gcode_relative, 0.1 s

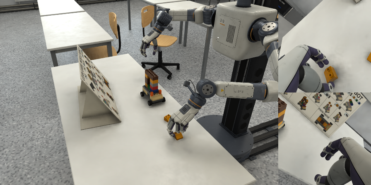R 510 -210 923, 0 0 -100, 100 -2 0, 43, tips 15 17 124, 24 76 126, 7 76 125, -10 40 66, -21 39 60. L 635 342 793, 0 0 -100, -100 -3 0, 43, tips 15 -18 124, 24 -75 125, 6 -76 125, -10 -40 66, -21 -39 59. Base. Camera 1066 959 1455, -32 -78 -53, -92 39 -2

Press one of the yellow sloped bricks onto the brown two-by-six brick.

T1 G91 G1 X0.0 Y0.0 Z0.0 A0.0 B0.0 C0.0 S43.5
T2 G91 G1 X0.3 Y-0.4 Z-4.2 A0.0 B0.0 C0.0 S36.2
T2 M100 (thumb) 0.1 -4.9 0.0
T2 M100 (index) 0.0 5.0 0.0
T2 M100 (middle) 0.1 5.8 0.1
